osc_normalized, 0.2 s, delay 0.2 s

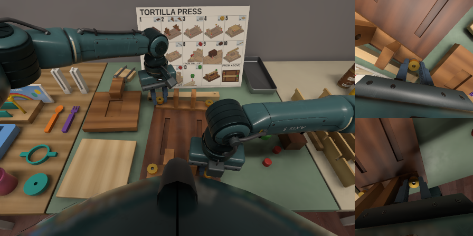R 283 -81 66, 0 0 -100, -14 -99 0, 25. L 549 63 63, -1 0 -100, -34 94 1, 27. Base. Head 0 51. Camera 105 0 504, 63 0 -78, 0 -100 0

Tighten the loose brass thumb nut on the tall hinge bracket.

[0.006, -0.001, 0.000, -0.003, -0.008, -0.656, 1.00, -0.001, 0.002, -0.001, -0.001, 0.004, -0.650, 0.99, 0.000, 0.000, 0.000, 0.000, 0.000]
